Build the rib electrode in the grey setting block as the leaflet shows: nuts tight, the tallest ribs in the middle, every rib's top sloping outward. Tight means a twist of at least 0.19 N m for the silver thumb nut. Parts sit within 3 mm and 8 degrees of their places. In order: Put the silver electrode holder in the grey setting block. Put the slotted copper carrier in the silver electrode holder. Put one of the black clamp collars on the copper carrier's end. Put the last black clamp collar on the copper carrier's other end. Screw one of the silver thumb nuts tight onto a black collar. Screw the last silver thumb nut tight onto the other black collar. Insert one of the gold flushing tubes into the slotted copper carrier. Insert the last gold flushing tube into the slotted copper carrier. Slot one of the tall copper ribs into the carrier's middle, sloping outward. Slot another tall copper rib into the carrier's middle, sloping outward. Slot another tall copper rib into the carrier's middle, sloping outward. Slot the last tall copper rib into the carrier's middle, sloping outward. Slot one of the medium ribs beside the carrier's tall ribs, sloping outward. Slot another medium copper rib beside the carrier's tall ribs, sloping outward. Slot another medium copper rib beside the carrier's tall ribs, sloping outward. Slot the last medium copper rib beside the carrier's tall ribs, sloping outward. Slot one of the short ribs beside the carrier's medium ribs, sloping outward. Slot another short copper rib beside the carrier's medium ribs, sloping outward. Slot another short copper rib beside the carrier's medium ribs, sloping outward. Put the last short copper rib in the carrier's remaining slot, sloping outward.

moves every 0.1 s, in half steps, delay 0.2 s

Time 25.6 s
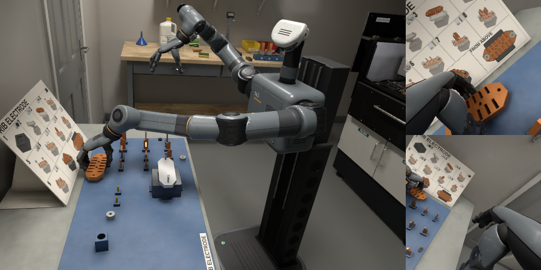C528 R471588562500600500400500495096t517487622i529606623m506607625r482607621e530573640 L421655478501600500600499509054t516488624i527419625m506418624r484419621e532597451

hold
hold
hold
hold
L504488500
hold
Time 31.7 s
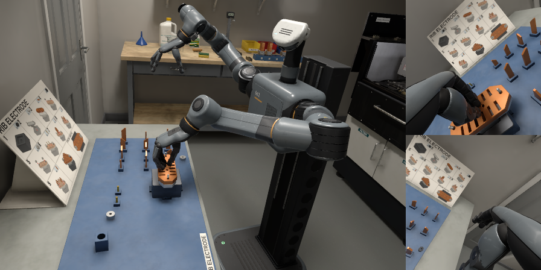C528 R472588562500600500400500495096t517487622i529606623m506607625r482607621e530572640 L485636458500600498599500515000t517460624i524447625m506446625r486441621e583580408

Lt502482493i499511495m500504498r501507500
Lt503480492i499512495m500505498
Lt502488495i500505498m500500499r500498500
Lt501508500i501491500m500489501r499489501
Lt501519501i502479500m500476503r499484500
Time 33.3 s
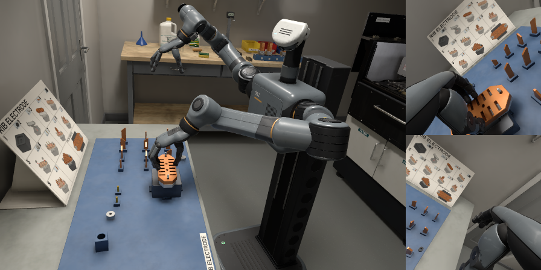C528 R472588562500600500400500495096t517487622i529606623m506607625r482607621e530572640 L485635458500600498599500515041t517482624i526425625m506425625r485425621e584580408

L500480500
L500492500
hold
hold
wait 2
L498502499
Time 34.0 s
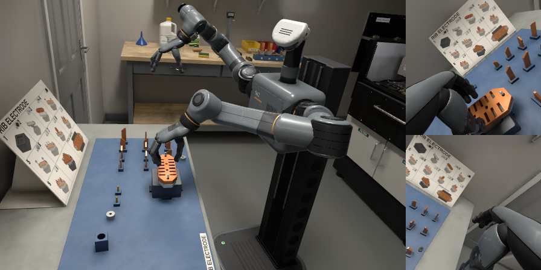C528 R472588562500600500400500495096t517487622i529606623m506607625r482607621e530572640 L485632458501600498599499515041t517482624i526425625m506425625r485425621e584578409

L498504499
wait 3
Lt500501500i500498500m500501499
Lt500508501i501490501m500513493r501506498
Lt500519501i502479501m500525478r502523485
Lt500525499i502477500m500529460r502533465
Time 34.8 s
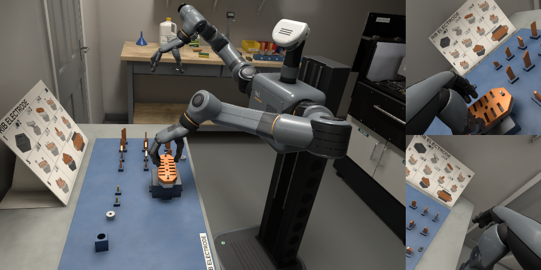C528 R472588562500600500400500495096t517487622i529606623m506607625r482607621e530572640 L485633457501600498599499515042t517484624i526422625m506428623r485426621e584579409

Lt501521498i502480498m500518462r501527453
Lt500514497m500506478r500512463
Lt500507498m500502492
Lm500500495r500500493
hold
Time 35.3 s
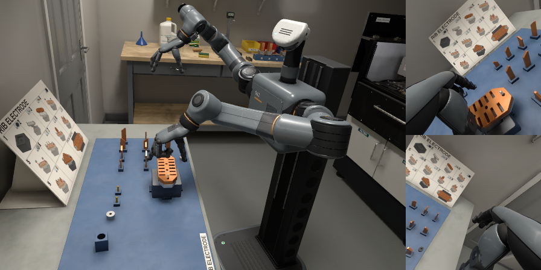C528 R472588562500600500400500495096t517487622i529606623m506607625r482607621e530572640 L485633457501600498599499515068t517511622i529397625m506456580r487460570e584579409

hold
Lm500500499
L499498502t500495501i500501500
L496488516500508500500t500487502i499506501
L493474535500518500500t500484499i499510500
L487480559500530500500t500485494i499508499
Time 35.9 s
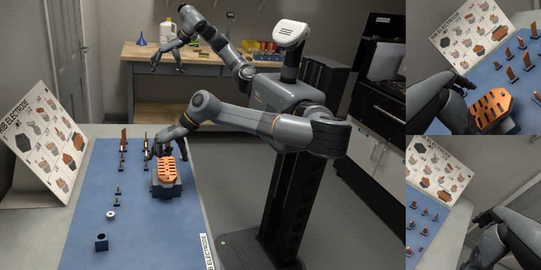C528 R472588562500600500400500495096t517487622i529606623m506607625r482607621e530572640 L484632459501600498599499512062t517508623i528402626m506456575r487460567e583578409

L484500577500540500500t501487488
L484516586500546500500t501488486i500506493e455506512
L481520587502548501500t500489490i499511486e450506517
L481518587502548501500t499489495i499511485
L483518588502546501500t499491499i499510490
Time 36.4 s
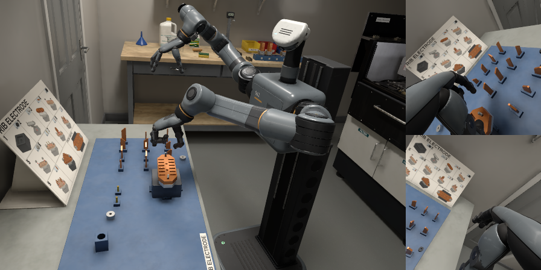C528 R472588562500600500400500495096t517487622i529606623m506607625r482607621e530572640 L480632479500600498597499476032t518484609i527417619m506456575r487460567e572579412

L483518588502546501500t500495500i499510496
L483520588502546501500i499509499
L483520588502546501500i499505500
L481518587502546501500i500503500e440512545
L482518585500546500500t500499500i500501500
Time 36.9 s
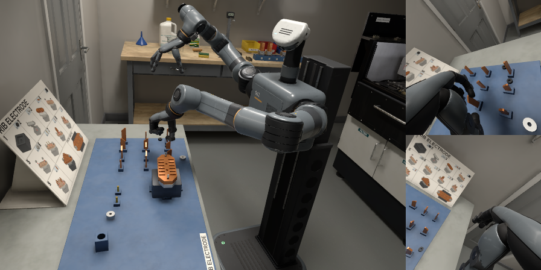C528 R472588562500600500400500495096t517487622i529606623m506607625r482607621e530572640 L475637503500600499577499437016t517476608i526431609m506456575r487460567e555584421

L483518588500546500500t500502499i500502499
L483520588502546501500t500501500i500501500
L482520585502546501500t500499500i500500501
L482520585502546501500i500499500
L483522584500546500500
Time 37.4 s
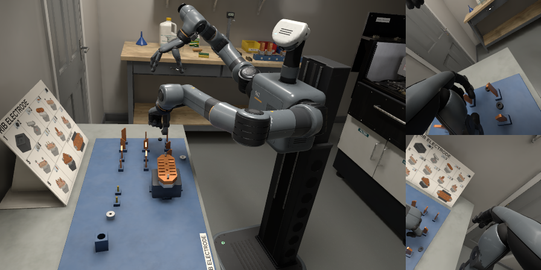C528 R472588562500600500400500495096t517487622i529606623m506607625r482607621e530573640 L471643526500600500543500410016t517477608i526433609m506456575r487460567e539590437

L488536570500538500500
L491554552500528500500e476530558
L494560528502516501500
L496556512501506503500
L499540502
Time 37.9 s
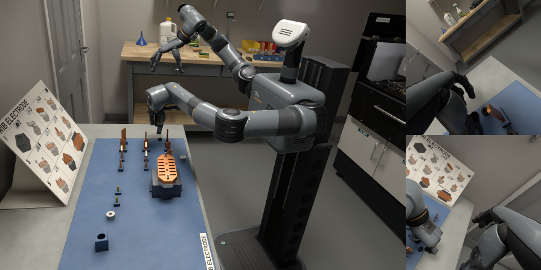C528 R472588563500600500400500495096t517487622i529606623m506607625r482607621e530573640 L467654543501600500513500401015t517475608i526432609m506456575r487460567e530599455

hold
L500500500500500500500
L500498500
L500500500
L501512498
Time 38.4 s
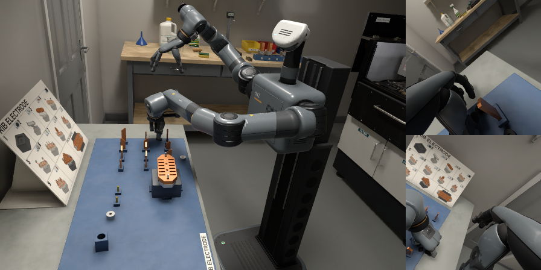C528 R472588562500600500400500495096t517487622i529606623m506607625r482607621e530573640 L467659543500600500513500401015t517475608i526432609m506456575r487460567e530602456

L501528498
L501526498
L500512500
hold
hold
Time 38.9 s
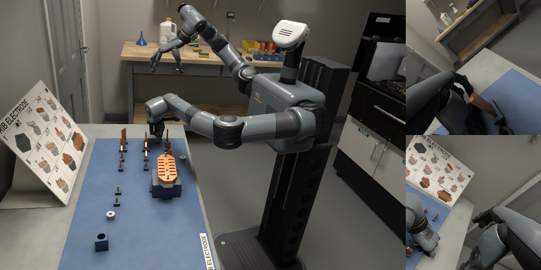C528 R472588562500600500400500495096t517487622i529606623m506607625r482607621e530573640 L467663543500600500513500401014t517475607i526432609m506456575r487460567e530604456

Li500501500
Lt500496500i500504500
hold
L500500500i500504500
Lt500497500i500504500
Li500504500
Lt500498500i500504500
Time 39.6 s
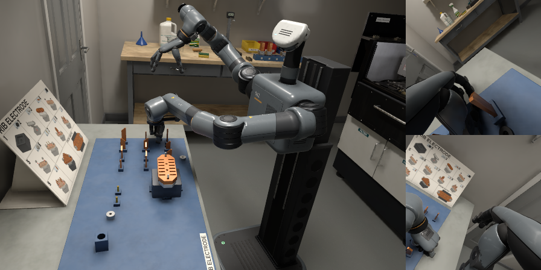C528 R472588562500600500400500495096t517487622i529606623m506607625r482607621e530573640 L467663543500600500513500401008t517472607i525437609m506456575r487460567e530604456

Lt500497500i500504500
Li500500501
Lt500500499i500501499m500500499r500500499
Lt500499499i500502498m500500497r500500497
Lt500500499
Lt501498500i500502500m500500497r500500497
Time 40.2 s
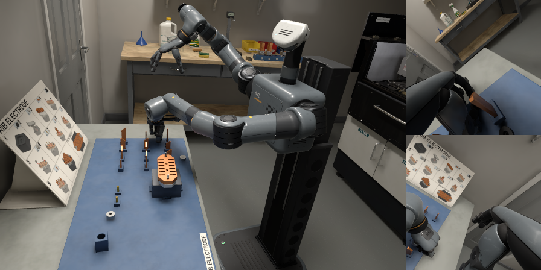C528 R472588562500600500400500495096t517487622i529606623m506607625r482607621e530573640 L467663543500600500513500401006t517470607i525440608m506456574r487460566e530604456

L502496501m500500497r500500497
L502490501t500498500m500500497r500499498
L500478500i500503499r500499498
L500468500t500497499
L500474500
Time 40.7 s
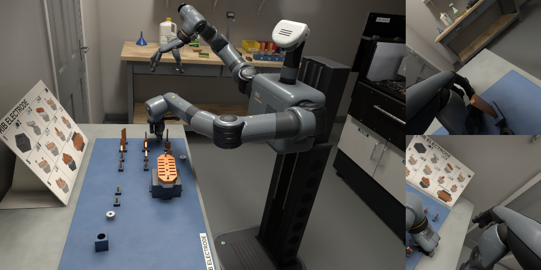C528 R472588562500600500400500495096t517487622i529606623m506607625r482607621e530573640 L467661543500600500513500401005t517470607i525441609m506456569r487459562e530603456

hold
hold
hold
L502470492e503480490
L504440480500498500500e505464478
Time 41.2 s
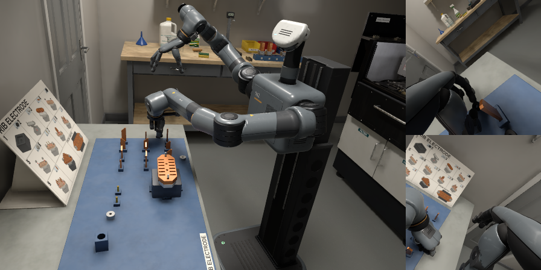C528 R472588562500600500400500495096t517487622i529606623m506607625r482607621e530573640 L467658543500600500513500401004t517469607i525442609m506456569r487459561e530602456

Re502498501 L508430459500496500500
L511440440501494498500
L513450423501492498500
L516466414498490499500
L517472407498490499500
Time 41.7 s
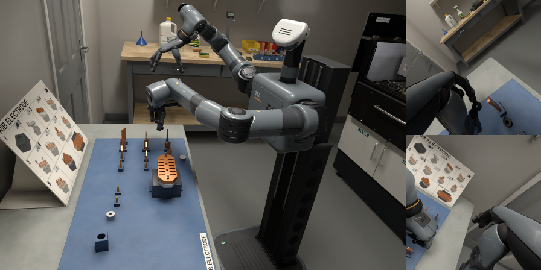C528 R472588562500600500400500495096t517487622i529606623m506607625r482607621e531572640 L470642531500600500517500401004t517469607i525442609m506456569r487459561e535593444

L518476406501490498500
L518480406501490498500i500503499m500500499e552488437
L516480405498490499500t501497499r500500499e552482444
L516478405498490499500m500500498
L518480406501490498500t501496499i500503499r500499499
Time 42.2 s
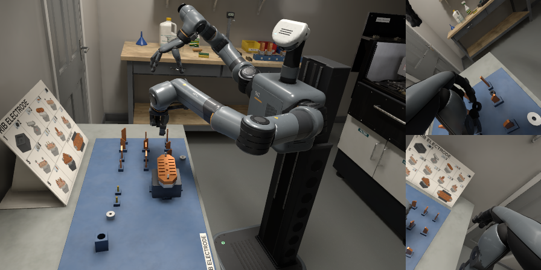C528 R472588562500600500400500495096t517487622i529606623m506607625r482607621e530573640 L474636505500600500527500404004t517469608i525442609m506456569r487459561e548590426

L518480406501490498500
L516480405498492499500e556488462
L517486407498492499500e554488467
L516496418498492499500e545494474
L509516448499494497500t500497499
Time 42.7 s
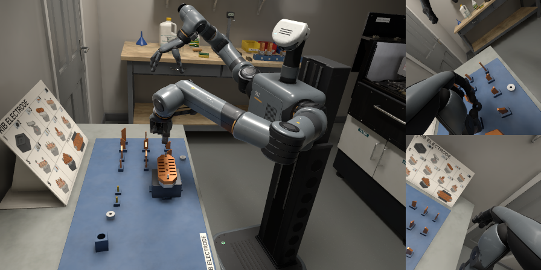C528 R472588562500600500400500495096t517487622i529606623m506607625r482607621e531572640 L479631478500600500536500407004t517469608i525442609m506456567r487458560e563588415

L502530479m500500501
L500526496
Lr500501501
hold
hold
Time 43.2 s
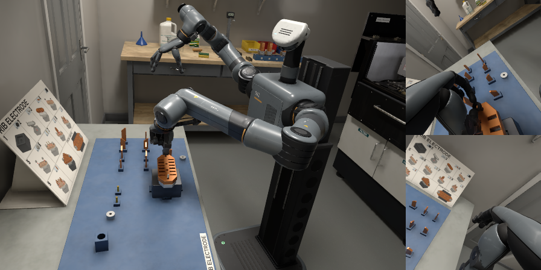C528 R471588562500600500400500495096t517487622i529606623m506607625r482607621e530572640 L480635473501600500538500407003t517469608i525442609m506456568r487458560e567590413

L500500500
L500504500
L498508499
L500510500
L500510500
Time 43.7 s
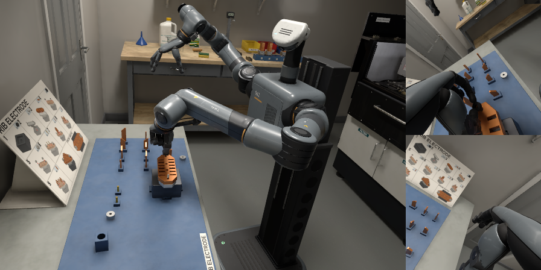C528 R472588562500600500400500495096t517487622i529606623m506607625r482607621e530572640 L480636473501600500538499407003t517469608i525442609m506456568r487459561e567590413

L500510500
L501510498
L501510498
L501510498
hold
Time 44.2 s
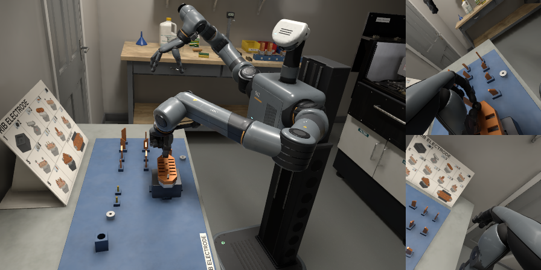C528 R472588562500600500400500495096t517487622i529606623m506607625r482607621e530572640 L480639473501600500538499407003t517469608i525442609m506456568r487459561e567591413

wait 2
Lt501499499i500502499
Lt501500500i500501500
Lt500501500i500499500
Lt500502500i500498500
Lt499503500i500497500
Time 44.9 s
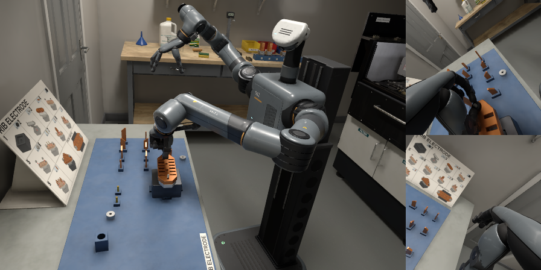C528 R472588562500600500400500495096t517487622i529606623m506607625r482607621e530572640 L480639473501600500538499407004t517469607i525441610m506456568r487459561e567591413

Lt499504500i500497500
L500500500t500507501i501492499m500500503r500500502
Lt501504500m500500505r500501504
Li500495500m500500505r500501504
Li500499500m500500504r500500503
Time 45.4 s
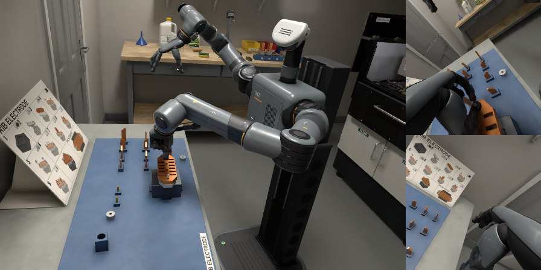C528 R472588562500600500400500495096t517487622i529606623m506607625r482607621e530572640 L480639473501600500538499407013t516475608i526435609m506456570r487459562e567592412

L500492500r500500502
L500476500
L500462513500492500500r500500501
L499458536500482500500
L498472560501470498500e491470509
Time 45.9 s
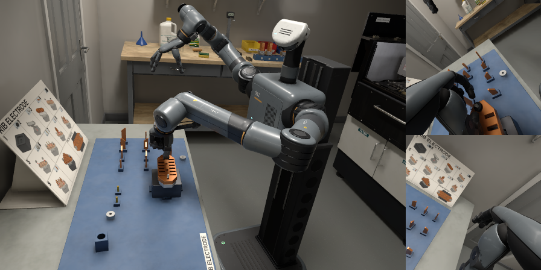C528 R472588562500600500400500495096t517487622i529606623m506607625r482607621e530572640 L480636473501600500539500408015t517475607i526432609m506456575r487460566e567590413

L494500580499458497500
L494520592500450496500
L494526596502450496500
L494526596503450499500
L495526595503450499500
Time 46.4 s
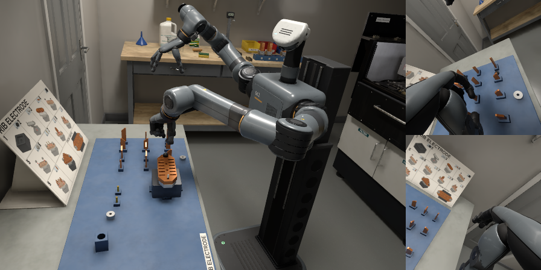C528 R472588562500600500400500495096t517487622i529606623m506607625r482607621e530572640 L479635494505600500571497430015t517475607i526432609m506456575r487460566e561584417

L495526595504450497500
L494526596504448497500
L494532588503452499500
L496544577503458499500e444518563
L498556555503470499500
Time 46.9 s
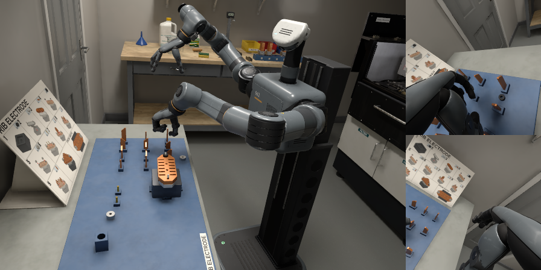C528 R472588562500600500400500495096t517487622i529606623m506607625r482607621e530572640 L477641517506600505594496466015t517475607i526432609m506456575r487460566e545587430

L500562530500484500500
L500550509500494500500
L502524501
hold
hold
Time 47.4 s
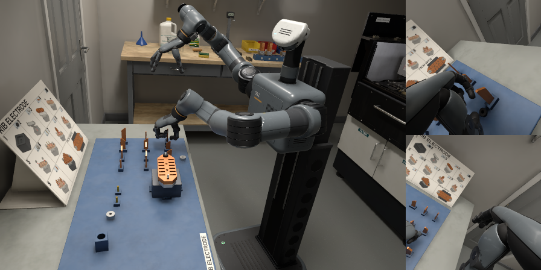C528 R472588562500600500400500495096t517487622i529606623m506607625r482607621e530573640 L477654527506600506599495484015t517475607i526432609m506456575r487460566e538593438

hold
L500502500
L500506500
L500510500
L500510500
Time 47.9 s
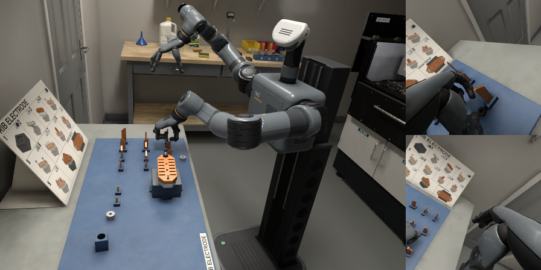C528 R472588562500600500400500495096t517487622i529606623m506607625r482607621e530573640 L477655527506600507599495484015t517475607i526432609m506456575r487460566e538594438

L500510500
L500510500
L500510500
L500510500
L500510500
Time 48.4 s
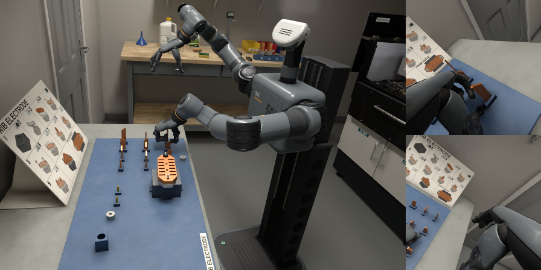C528 R472588562500600500400500495096t517487622i529606623m506607625r482607621e530573640 L477658528506600506599495484015t517475607i526432609m506456575r487460566e538596438

L500510500
L500510500
L500510500
L502510501
L502510501
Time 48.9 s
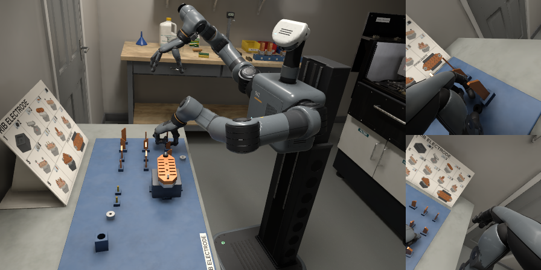C528 R472588562500600500400500495096t517487622i529606623m506607625r482607621e530573640 L477660528506600506599495484015t517475607i526432609m506456575r487460566e538597438

L500510500
L500512500
hold
L501504498
L500500500
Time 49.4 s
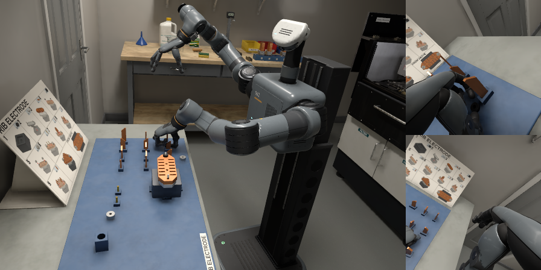C528 R472588562500600500400500495096t517487622i529606623m506607625r482607621e530573640 L477663528506600507599495484014t517475607i526433608m506456575r487460566e538599438

hold
Li500500501
hold
hold
hold
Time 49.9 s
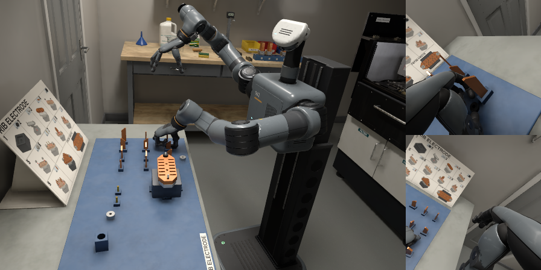C528 R472588562500600500400500495096t517487622i529606623m506607625r482607621e530573640 L477663528506600507599495484014t517475607i526433609m506456575r487460566e538599438

L501500498t500495500i500505500
hold
Li500505500
L502500501i500505500
Lt500498500i500505500
Li500505500
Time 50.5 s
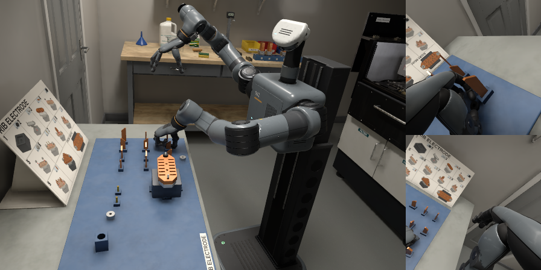C528 R472588562500600500400500495096t517487622i529606623m506607625r482607621e530573640 L477663528506600507599495484006t517470608i525439609m506456575r487460566e538599438

Lt500502500i500501500
Lt500500499i500502498m500500499r500500499
Lt501498499i500502498m500500497r500500497
Lt501496499i500503499
Lm500500497r500500497
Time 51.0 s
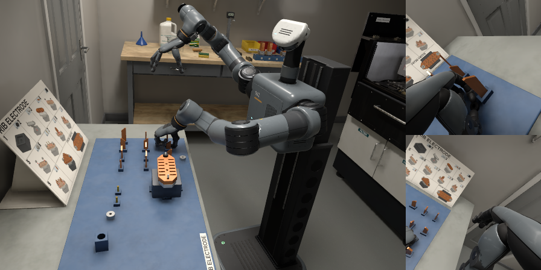C528 R472588562500600500400500495096t517487622i529606623m506607625r482607621e530573640 L477663528506600507599495484005t517471607i525442608m506456573r487460565e538599438

Lt500497499m500500497r500500497
L500496500t500497499i500503499m500500497
L500492500m500500497r500500497
L502482501r500499498
L503472499
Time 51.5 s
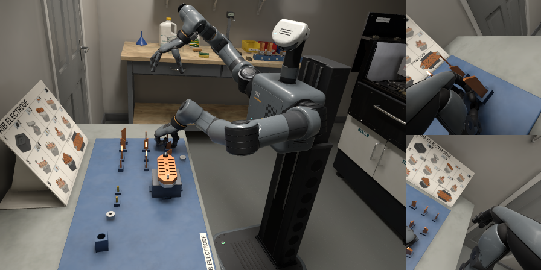C528 R472588562500600500400500495096t517487622i529606623m506607625r482607621e530573640 L477662528506600507599495483004t517470607i525442609m506456569r487459561e538598438

L501460498
L498450499
L500456500
L502478501
L500494500
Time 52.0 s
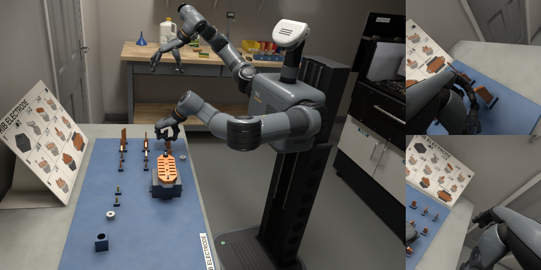C528 R472588562500600500400500495096t517487622i529606623m506607625r482607621e530573640 L477652528506600507599495484004t517470607i525442609m506456568r487458560e539594437

hold
hold
L501470489
L502440474e517462480
L507436447
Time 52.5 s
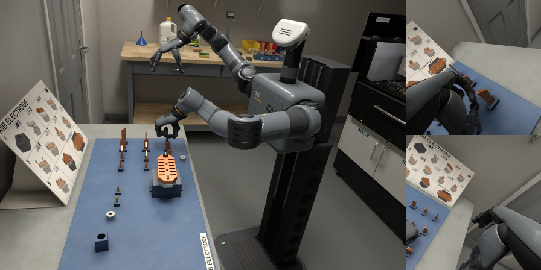C528 R471588562500600500400500495096t517487622i529606623m506607625r482607621e530573640 L477649527506600506599495484004t517470607i525442609m506456568r487458560e539592437

L511448424500498500500
L510466408
L509478401
L511484397e570486444
L511484397500498500500e575484449
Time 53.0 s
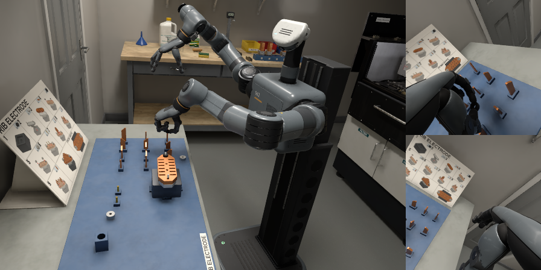C528 R472588562500600500400500495096t517487622i529606623m506607625r482607621e531573640 L479637507505600507599496484004t517470607i525442609m506456568r487458560e552586423

L513486398e575486456
L513486398
L511486397
L510486396
L511486397
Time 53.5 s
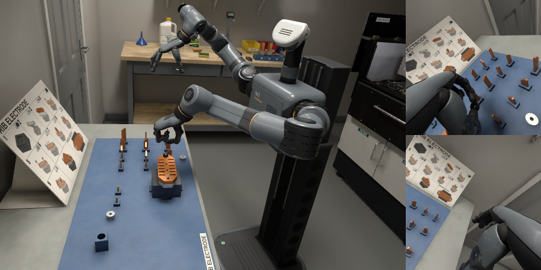C528 R472588562500600500400500495096t517487622i529606623m506607625r482607621e530573640 L483633476505600507599496485004t517470607i525442609m506456568r487458560e573582411

L511486397498498499500
L511486397
L512486400501498498500e553486494
L511496406e545488497
L508508416
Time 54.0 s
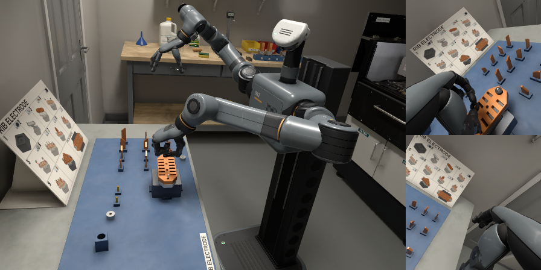C528 R472588562500600500400500495096t517487622i529606623m506607625r482607621e530573640 L486629449505600508599496486004t517470607i525442609m506456568r487458560e590580407

L506526446
L501536480
L501526498
hold
hold
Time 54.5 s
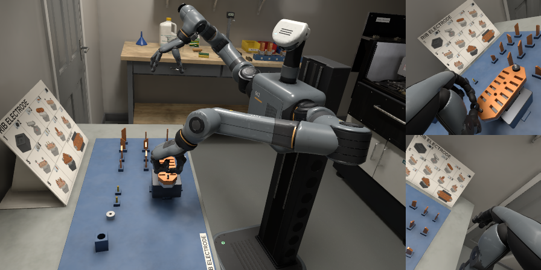C528 R472588562500600500400500495096t517487622i529606623m506607625r482607621e530572640 L487635439506600508599495486004t517470607i525442609m506456568r487458560e595581406

hold
L500500500
L498504499
L500508500
L500510500
